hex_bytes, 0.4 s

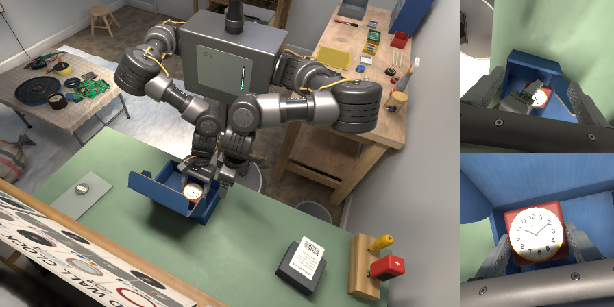R -88 812 451, -18 91 -38, -90 0 44, 73. L 32 692 420, -7 100 3, -38 0 -93, 90. Base. Camera 922, 4 79 61, 100 -5 0

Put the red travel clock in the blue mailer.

6BE806AB87F67FE81A6578008008008008008002D8800800800
